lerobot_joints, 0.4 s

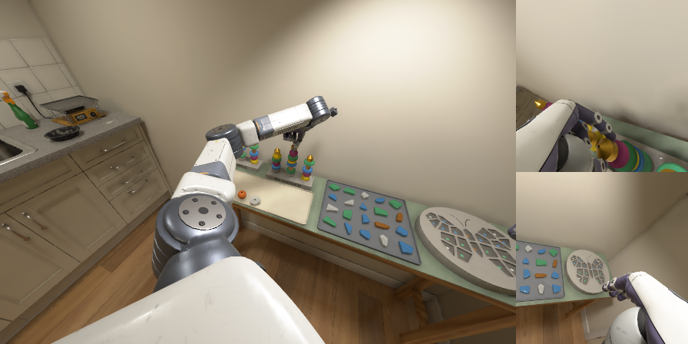R joints 117 15 -78 101 -98 101 -96, 477 30 424, 0 0 -100, 100 0 0, 96, tips 15 -12 123, 21 106 124, 4 106 125, -13 107 122, -28 104 102. L joints 67 67 -56 81 42 -105 91, 542 595 203, 0 0 -100, -2 -100 0, 5, tips 2 -32 124, 29 -59 126, 7 -45 69, -10 -42 62, -22 -40 56. Torso joints 686. Base. Head 63 40. Camera 89 75 608, 35 68 -64, 89 -46 0
{"right_j1.pos": 116.6, "right_j2.pos": 15.1, "right_j3.pos": -77.8, "right_j4.pos": 101.0, "right_j5.pos": -98.2, "right_j6.pos": 101.1, "right_j7.pos": -96.0, "right_grip.pos": 100, "right_thumb_x.pos": 14.9, "right_thumb_y.pos": -12.0, "right_thumb_z.pos": 123.1, "right_index_x.pos": 21.1, "right_index_y.pos": 105.6, "right_index_z.pos": 124.2, "right_middle_x.pos": 3.9, "right_middle_y.pos": 106.3, "right_middle_z.pos": 125.3, "right_ring_x.pos": -12.5, "right_ring_y.pos": 106.7, "right_ring_z.pos": 121.6, "right_little_x.pos": -28.1, "right_little_y.pos": 104.4, "right_little_z.pos": 102.2, "left_j1.pos": 67.3, "left_j2.pos": 66.7, "left_j3.pos": -56.1, "left_j4.pos": 81.1, "left_j5.pos": 41.5, "left_j6.pos": -104.7, "left_j7.pos": 90.8, "left_grip.pos": 5, "left_thumb_x.pos": 1.7, "left_thumb_y.pos": -31.9, "left_thumb_z.pos": 124.0, "left_index_x.pos": 29.3, "left_index_y.pos": -59.5, "left_index_z.pos": 126.2, "left_middle_x.pos": 6.7, "left_middle_y.pos": -44.8, "left_middle_z.pos": 69.2, "left_ring_x.pos": -9.9, "left_ring_y.pos": -42.1, "left_ring_z.pos": 61.6, "left_little_x.pos": -21.7, "left_little_y.pos": -40.5, "left_little_z.pos": 55.6, "t1.pos": 686.3, "forward.pos": 0.0, "left.pos": 0.0, "turn_left.pos": 0.0, "pan.pos": 62.7, "tilt.pos": 39.8}

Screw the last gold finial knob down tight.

{"right_j1.pos": 116.6, "right_j2.pos": 15.2, "right_j3.pos": -77.8, "right_j4.pos": 101.0, "right_j5.pos": -98.2, "right_j6.pos": 101.1, "right_j7.pos": -96.0, "right_grip.pos": 100, "right_thumb_x.pos": 14.9, "right_thumb_y.pos": -12.0, "right_thumb_z.pos": 123.1, "right_index_x.pos": 21.1, "right_index_y.pos": 105.6, "right_index_z.pos": 124.3, "right_middle_x.pos": 3.9, "right_middle_y.pos": 106.3, "right_middle_z.pos": 125.3, "right_ring_x.pos": -12.6, "right_ring_y.pos": 106.7, "right_ring_z.pos": 121.6, "right_little_x.pos": -28.1, "right_little_y.pos": 104.3, "right_little_z.pos": 102.2, "left_j1.pos": 67.3, "left_j2.pos": 66.8, "left_j3.pos": -56.1, "left_j4.pos": 81.2, "left_j5.pos": 41.5, "left_j6.pos": -104.6, "left_j7.pos": 90.7, "left_grip.pos": 18, "left_thumb_x.pos": 7.3, "left_thumb_y.pos": -22.8, "left_thumb_z.pos": 124.0, "left_index_x.pos": 23.0, "left_index_y.pos": -68.2, "left_index_z.pos": 125.4, "left_middle_x.pos": 6.6, "left_middle_y.pos": -44.8, "left_middle_z.pos": 69.3, "left_ring_x.pos": -9.9, "left_ring_y.pos": -42.1, "left_ring_z.pos": 61.7, "left_little_x.pos": -21.1, "left_little_y.pos": -40.6, "left_little_z.pos": 54.8, "t1.pos": 686.3, "forward.pos": -0.1, "left.pos": -0.2, "turn_left.pos": 0.0, "pan.pos": 62.6, "tilt.pos": 39.7}
